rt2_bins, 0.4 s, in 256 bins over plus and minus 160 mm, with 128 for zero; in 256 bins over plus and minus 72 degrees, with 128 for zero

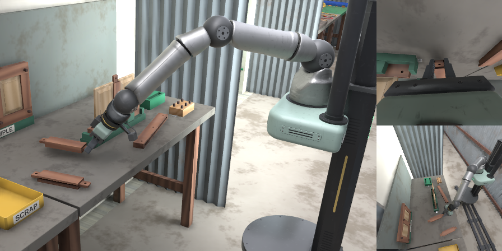R 643 485 46, 57 10 -82, -22 97 -3, 23. Base. Camera -182 1504 690, 39 -83 -39, -89 -44 6

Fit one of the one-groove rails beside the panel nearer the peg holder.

0 128 74 184 97 124 165 255 128 128 128
